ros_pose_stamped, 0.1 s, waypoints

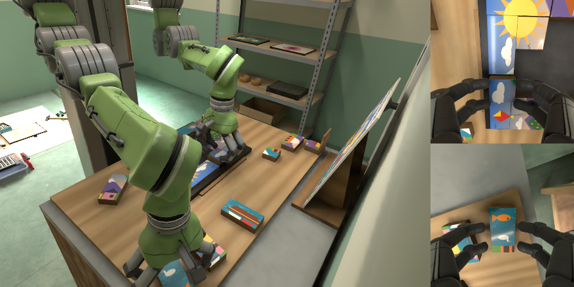R 669 -351 883, 0 0 -100, -31 -95 0, 48, tips 18 -32 130, 18 32 131, -18 32 130, -18 -32 131. L 522 -31 898, 0 0 -100, -100 1 0, 38, tips 18 27 130, 18 -26 130, -18 -26 130, -18 27 130. Base. Camera 858 -512 1323, -49 68 -55, 79 61 5
right_pose: {position: {x: 0.6687, y: -0.3512, z: 0.8832}, orientation: {x: -0.988, y: 0.155, z: 0.001, w: 0.001}}
right_gripper: {position: 0.0481}
right_thumb: {thumb_x: 0.0184, thumb_y: -0.0320, thumb_z: 0.1302}
right_index: {index_x: 0.0184, index_y: 0.0320, index_z: 0.1310}
right_middle: {middle_x: -0.0184, middle_y: 0.0321, middle_z: 0.1302}
right_ring: {ring_x: -0.0184, ring_y: -0.0318, ring_z: 0.1310}
left_pose: {position: {x: 0.5221, y: -0.0309, z: 0.8978}, orientation: {x: -0.705, y: 0.709, z: -0.001, w: 0.001}}
left_gripper: {position: 0.0377}
left_thumb: {thumb_x: 0.0184, thumb_y: 0.0272, thumb_z: 0.1303}
left_index: {index_x: 0.0184, index_y: -0.0265, index_z: 0.1301}
left_middle: {middle_x: -0.0184, middle_y: -0.0265, middle_z: 0.1301}
left_ring: {ring_x: -0.0184, ring_y: 0.0266, ring_z: 0.1298}
base: {forward: 0.0000, left: 0.0000, turn_left: 0.000}

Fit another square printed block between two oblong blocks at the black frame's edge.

right_pose: {position: {x: 0.6687, y: -0.3511, z: 0.8767}, orientation: {x: -0.988, y: 0.157, z: 0.002, w: 0.001}}
right_gripper: {position: 0.0478}
right_thumb: {thumb_x: 0.0184, thumb_y: -0.0312, thumb_z: 0.1302}
right_index: {index_x: 0.0184, index_y: 0.0320, index_z: 0.1311}
right_middle: {middle_x: -0.0184, middle_y: 0.0322, middle_z: 0.1302}
right_ring: {ring_x: -0.0184, ring_y: -0.0317, ring_z: 0.1311}
left_pose: {position: {x: 0.5234, y: -0.0309, z: 0.8881}, orientation: {x: -0.702, y: 0.712, z: 0.001, w: 0.001}}
left_gripper: {position: 0.0230}
left_thumb: {thumb_x: 0.0184, thumb_y: 0.0223, thumb_z: 0.1283}
left_index: {index_x: 0.0184, index_y: -0.0201, index_z: 0.1278}
left_middle: {middle_x: -0.0184, middle_y: -0.0200, middle_z: 0.1276}
left_ring: {ring_x: -0.0184, ring_y: 0.0201, ring_z: 0.1274}
base: {forward: -0.0007, left: 0.0000, turn_left: 0.000}
